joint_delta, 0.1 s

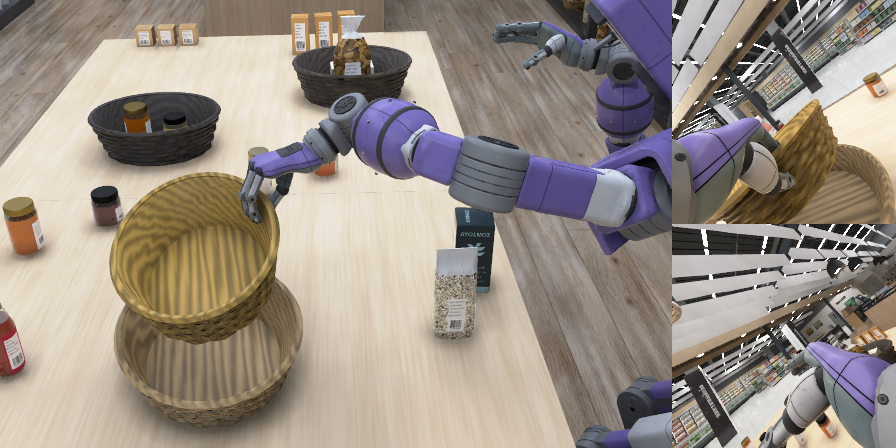R joints 76 18 -7 139 32 -75 87, 509 -61 1185, 44 89 -11, 86 -38 34, 96, tips 15 -12 123, 21 106 124, 4 106 125, -13 107 122. L joints -6 119 36 86 51 -78 84, 575 577 1045, 12 39 -91, -42 -82 -40, 2, tips 15 -37 124, 21 -54 126, 4 -53 125, -12 -53 122. Torso joints 318. Camera -332 1287 1689, 61 -61 -51, -71 -70 -2

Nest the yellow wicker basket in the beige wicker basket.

R500500501501501500500500 L478506493492490491534498t498486495i500507497m500503498r500503499
